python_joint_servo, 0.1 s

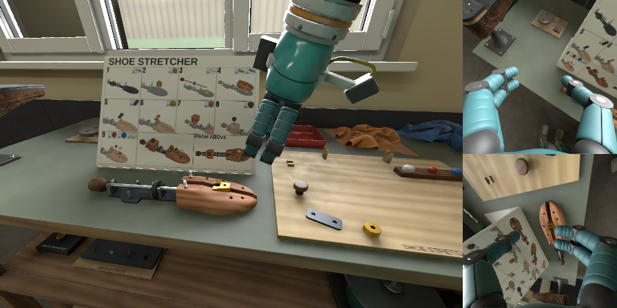R joints 80 56 -62 126 -118 84 112, 448 -92 142, 37 14 -92, -85 45 -27, 52, tips 0 -40 140, 12 29 131, -12 29 131. L joints 60 87 -31 126 -117 84 -21, 507 349 259, 60 16 -78, 26 -97 0, 69, tips 0 44 145, 12 -43 147, -12 -43 147. Torso joints 459. Base. Head -7 28. Camera 197 -11 254, 88 -11 -46, -12 -99 0
right.servo_j([1.392, 0.969, -1.079, 2.199, -2.057, 1.472, 1.947])
right.gripper.move(0.052)
right.move_thumb(0.000, -0.040, 0.140)
right.move_index(0.012, 0.029, 0.131)
right.move_middle(-0.012, 0.029, 0.131)
left.servo_j([1.042, 1.519, -0.541, 2.195, -2.047, 1.468, -0.364])
left.gripper.move(0.069)
left.move_thumb(0.000, 0.044, 0.145)
left.move_index(0.012, -0.043, 0.147)
left.move_middle(-0.012, -0.043, 0.147)
torso.move(0.459)
base.move(0.000, 0.000, 0.000)
head.move(-0.121, 0.480)

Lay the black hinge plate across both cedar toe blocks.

right.servo_j([1.368, 1.026, -1.061, 2.214, -1.997, 1.491, 1.953])
right.gripper.move(0.040)
right.move_thumb(0.000, -0.029, 0.129)
right.move_index(0.012, 0.026, 0.130)
right.move_middle(-0.012, 0.026, 0.130)
left.servo_j([1.042, 1.519, -0.542, 2.194, -2.048, 1.469, -0.364])
left.gripper.move(0.070)
head.move(-0.120, 0.480)
